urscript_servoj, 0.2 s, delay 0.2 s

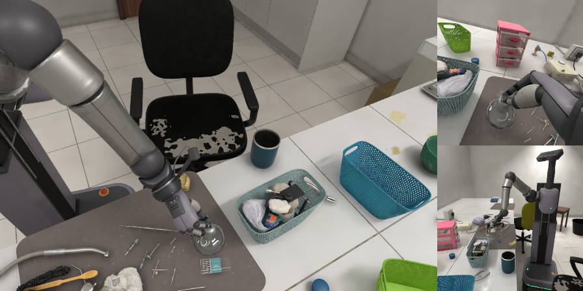R joints 147 35 -24 119 31 39 26, 440 -458 108, 59 -3 -81, -7 -100 -1, 0, tips 12 34 105, 14 43 106, 6 37 59, -8 34 53. Torso joints 748. Camera 356 -743 703, 21 63 -74, 96 -27 4
servoj([2.5577, 0.6077, -0.4252, 2.0717, 0.5478, 0.6881, 0.4603])
rq_move(255)
set_thumb([0.012, 0.034, 0.105])
set_index([0.014, 0.043, 0.106])
set_middle([0.006, 0.037, 0.059])
set_ring([-0.008, 0.034, 0.053])
set_torso([0.748])

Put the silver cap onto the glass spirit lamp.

servoj([2.5292, 0.6316, -0.4103, 2.0615, 0.5281, 0.7073, 0.4712])
rq_move(254)
set_thumb([0.013, 0.040, 0.103])
set_index([0.016, 0.038, 0.104])
set_middle([0.006, 0.037, 0.058])
set_ring([-0.008, 0.035, 0.051])
